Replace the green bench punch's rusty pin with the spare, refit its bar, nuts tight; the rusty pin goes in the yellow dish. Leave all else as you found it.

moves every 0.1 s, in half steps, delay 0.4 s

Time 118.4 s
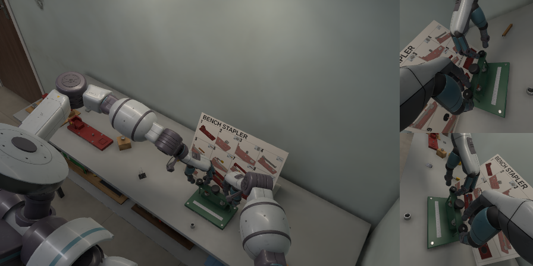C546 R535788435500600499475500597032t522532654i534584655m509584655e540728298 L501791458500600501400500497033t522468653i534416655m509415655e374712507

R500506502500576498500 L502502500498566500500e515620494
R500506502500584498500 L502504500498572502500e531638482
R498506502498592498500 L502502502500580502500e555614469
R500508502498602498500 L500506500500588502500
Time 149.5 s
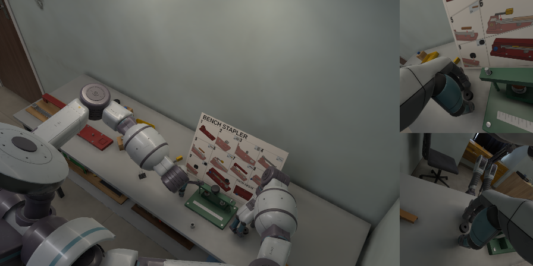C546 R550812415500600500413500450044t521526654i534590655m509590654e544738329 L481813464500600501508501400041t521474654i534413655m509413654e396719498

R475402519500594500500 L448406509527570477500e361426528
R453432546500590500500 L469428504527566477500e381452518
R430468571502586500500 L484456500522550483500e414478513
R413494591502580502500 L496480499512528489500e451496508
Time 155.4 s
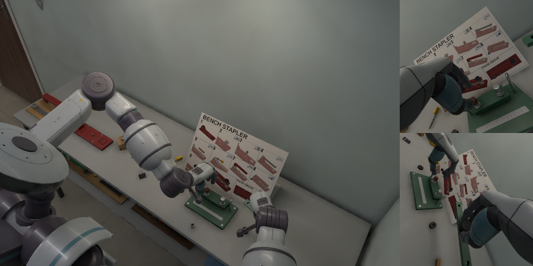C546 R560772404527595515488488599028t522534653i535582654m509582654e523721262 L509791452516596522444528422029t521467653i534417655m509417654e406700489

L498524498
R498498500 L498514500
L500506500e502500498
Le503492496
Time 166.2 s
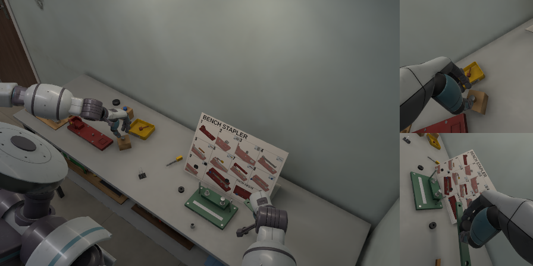C546 R559772405527595515488488599028t522533653i534582654m509581654e523720262 L405796532500600501450501413025t521465653i534419655m509419655e281710497

L500516498
hold
hold
Lt500499501i500502500m500502500
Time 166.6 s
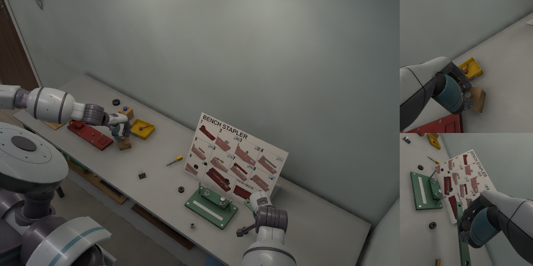C546 R559772405527595514488488599028t522533653i534582654m509581654e523720262 L405803533500600501451501413025t521465653i534419655m509419655e282712498

Lt500496501i500506500m500505500
Lm500505500
Lt500494500i500506500m500505500
Lt500493499i500506500m500505500
Lt500493499i500506500m500505500
Lt500498500i500506500m500506500
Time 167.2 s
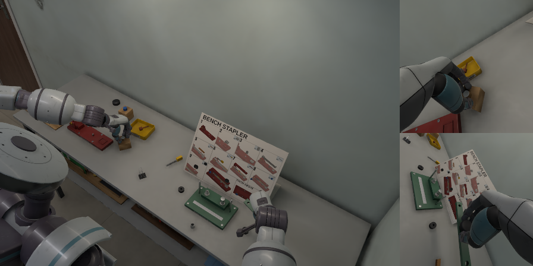C546 R559772405527595515488488599028t522533653i534582654m509581654e523720262 L405804532500600501450501413023t521464654i534421655m509421655e282713498

Lt501495499i499502499m500502499
Lt501489496i498504497m500504497
Lt502482494i498506497m499506496
L498502500t502482494i498508497m499507496
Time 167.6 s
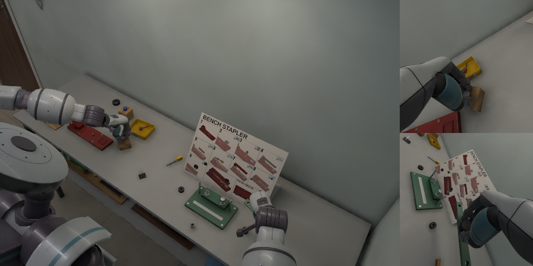C546 R559772405527595515488488599028t522533653i534582654m509581654e523720262 L405804532500600501450501413012t521459654i534428655m509426655e282713498

Lt502484495
L500498500
L500482500
L500464500
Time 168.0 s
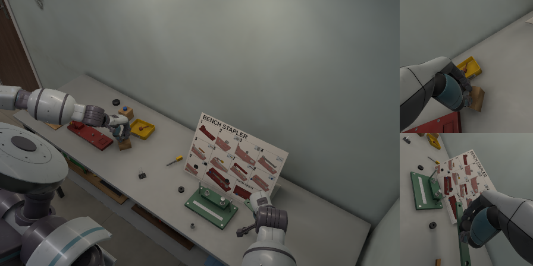C546 R559772405527595515488488599028t522533653i534582654m509581654e523720262 L405805532500600501450501413009t521458653i534429654m509427654e282713498

L500450500
Rt501531489 L500444500e493478493
L507432495e497472496
Re502502500 L516418488e503470496
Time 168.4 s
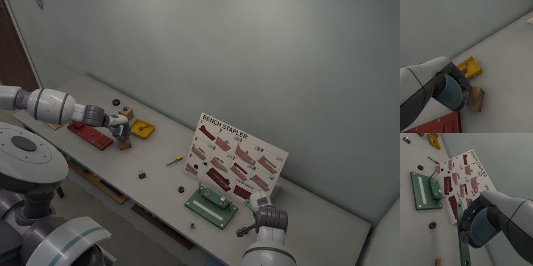C546 R559772405527595514488488599028t522533653i534582654m509581654e523720262 L405804532500600501450501413009t521457653i533429655m508428654e282713498

L531412476502502500500e516466504
L545422462502504498500e525470509
L572440443507508493500e548470519
L588476427509510491500e569474527
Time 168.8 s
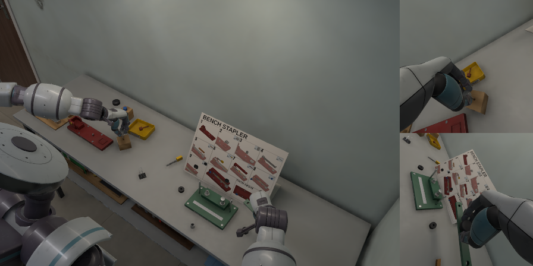C546 R559772405527595514488489599028t521533653i534582654m509581654e523721262 L406793532501600501450501413009t521457653i533429655m508428654e280709497

L600496417511512491500e582482535
L602498417510514489500t501485495e594486533
L602500417510514489500e603492532
L600502417509512491500e609494531
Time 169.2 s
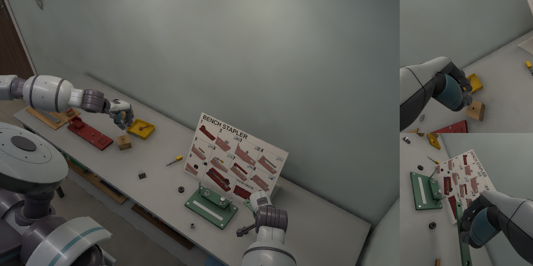C546 R559772405527595514488488599028t521533653i534582654m509581654e523720262 L415777525503600503448504415009t521457653i533429655m508428654e285703498

L602500417507510493500e622492526
L602500417505508495500e626488521
L604500417503506496500e635490514
L604500419e643488505
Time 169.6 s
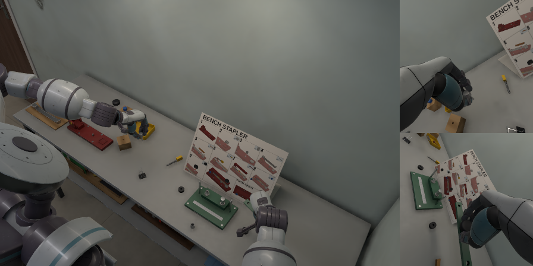C546 R559772405527595514488489599028t521533653i534582654m509581654e523721262 L436776509510599510441514420009t521457653i533429655m508427654e304699505

L604498419498502502500e646484495
L604500419496500503500e645486487
L606498419493498507500e648492477
L606500419491496509500e645494469
